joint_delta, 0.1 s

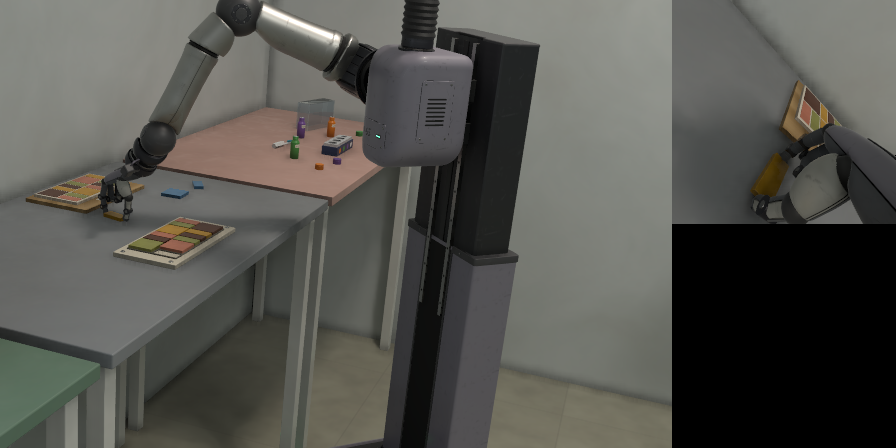R joints 118 14 -4 92 80 28 -44, 535 -326 12, 0 0 -100, 54 -84 0, 28, tips 13 12 104, 13 68 105, 6 37 60, -8 34 54. Torso joints 769. Base. Camera 969 1488 605, -44 -84 -30, -89 44 9

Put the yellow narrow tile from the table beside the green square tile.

R538489502528527516469485t500514498i501487498m500500497r500500498 B500500500
